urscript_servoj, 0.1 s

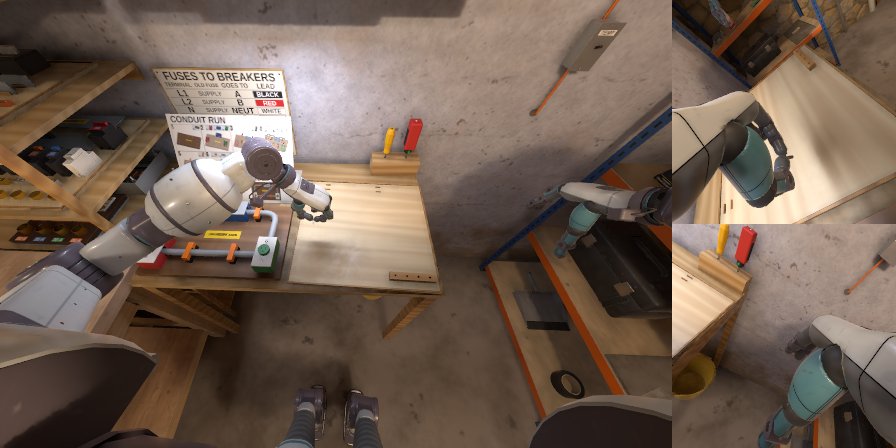R joints 10 115 -27 127 52 -25 64, 499 -485 1061, 0 0 -100, 100 1 0, 119, tips 21 -14 152, 30 130 154, 6 130 155. L joints 47 47 -45 117 75 -73 -39, 541 115 955, 10 5 -99, -4 100 4, 0, tips 24 -44 133, 27 -67 135, 9 -55 85. Torso joints 548. Base. Head 6 54. Camera 128 7 1517, 58 6 -81, 10 -100 0
servoj([0.1758, 2.0093, -0.4771, 2.2233, 0.9042, -0.4448, 1.1243]) # right
rq_move(0) # right
set_thumb([0.021, -0.014, 0.152]) # right
set_index([0.030, 0.130, 0.154]) # right
set_middle([0.006, 0.130, 0.155]) # right
servoj([0.8243, 0.8159, -0.7905, 2.0387, 1.3084, -1.2726, -0.6752]) # left
rq_move(255) # left
set_thumb([0.024, -0.044, 0.133]) # left
set_index([0.027, -0.067, 0.135]) # left
set_middle([0.009, -0.055, 0.085]) # left
set_torso([0.548])
set_base([0.000, 0.000, 0.0000])
set_head([0.0987, 0.9496])

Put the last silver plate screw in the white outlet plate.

servoj([0.1754, 2.0093, -0.4763, 2.2237, 0.9038, -0.4464, 1.1244]) # right
servoj([0.7954, 0.8852, -0.7769, 2.1002, 1.3413, -1.2446, -0.8292]) # left
set_thumb([0.025, -0.046, 0.132]) # left
set_index([0.028, -0.065, 0.134]) # left
set_middle([0.009, -0.055, 0.084]) # left
set_base([0.000, 0.000, 0.0001])
set_head([0.1015, 0.9493])
